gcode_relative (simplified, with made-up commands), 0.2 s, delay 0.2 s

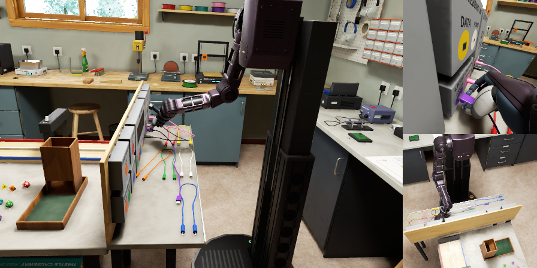R 471 -296 80, 52 -3 -85, -4 -100 2, 8, tips 11 27 103, 14 57 105, 6 38 52, -8 36 47, -18 35 43. Base. Camera 362 1061 611, -10 -92 -38, -100 8 6

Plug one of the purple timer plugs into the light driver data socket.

G91 G1 X-8.7 Y-2.3 Z-0.6 A0.1 B0.0 C0.9 S13.2
M100 (thumb) 0.5 -2.0 0.5
M100 (index) -0.3 -1.5 0.0
M100 (middle) 0.0 -0.5 2.5
M100 (ring) 0.1 -1.7 2.3
M100 (little) -0.7 -0.8 3.4
